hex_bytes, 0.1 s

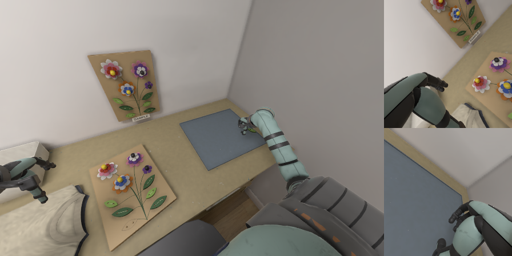R 302 514 515, 0 100 0, -5 0 100, 22, tips 14 15 91, 13 63 92, 6 36 62. L -368 355 142, 0 100 0, 50 0 -87, 81, tips 13 10 103, 18 -89 104, 3 -90 105. Base. Head -30 40. Camera 608, 3 70 71, 100 -4 0

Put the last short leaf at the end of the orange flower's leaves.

74D8898087F27FF8DBB98800800800800800800800800800800800800800800800000800800800800800800800800800800800800800800
